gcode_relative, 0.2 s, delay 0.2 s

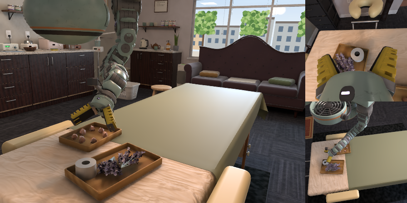R 73 -430 146, -46 -68 -57, -83 56 0, 87. Camera 70 -1108 405, 26 93 -26, 96 -26 4

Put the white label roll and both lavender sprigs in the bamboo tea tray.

G91 G1 X1.4 Y2.0 Z2.0 A0.0 B0.0 C0.3 S86.8
